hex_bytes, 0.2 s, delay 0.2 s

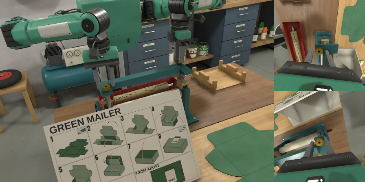R -136 364 679, 0 100 0, -98 0 -18, 38. L 145 364 856, 0 100 0, 18 0 -98, 38. Base. Camera 1420, -4 51 86, 100 8 0

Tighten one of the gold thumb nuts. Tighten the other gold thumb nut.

8038018148018017B0A7E7F880281A7FE8077C5A6E800800800
